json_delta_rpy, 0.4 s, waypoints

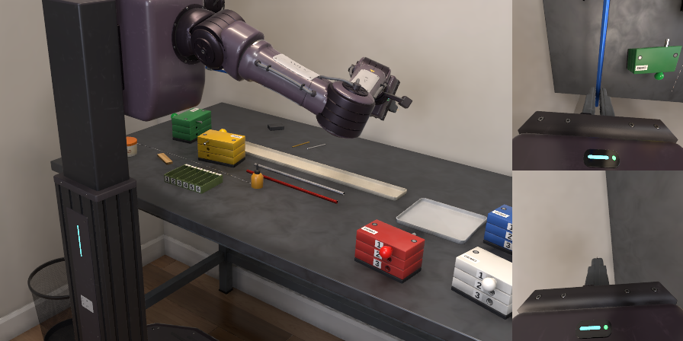R 622 -345 983, 84 8 -54, -54 5 -84, 0. L 606 324 990, 0 0 -100, -100 -3 0, 7. Base. Camera -856 -1112 1502, 70 59 -40, 65 -76 1

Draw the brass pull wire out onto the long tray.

{"right": {"position": {"x": 3.9, "y": -87.6, "z": 1.6}, "rotation": {"roll": 3.4, "pitch": 9.9, "yaw": 1.2}}, "left": {"position": {"x": 0.0, "y": -0.2, "z": 0.1}, "grip": 0.00}, "base": {"forward": -0.1, "left": 0.0, "turn_left": 0.0}}
